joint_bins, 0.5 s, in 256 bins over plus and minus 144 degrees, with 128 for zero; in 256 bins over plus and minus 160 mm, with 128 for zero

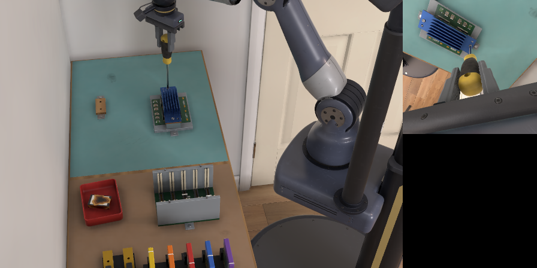R joints -2 43 54 0 83 96, 617 19 214, 1 0 -100, 100 -7 1, 31. Torso joints 482. Base. Camera -256 1214 1245, 38 -61 -69, -85 -53 0

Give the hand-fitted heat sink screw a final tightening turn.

128 129 127 128 129 170 0 128 128 128 128
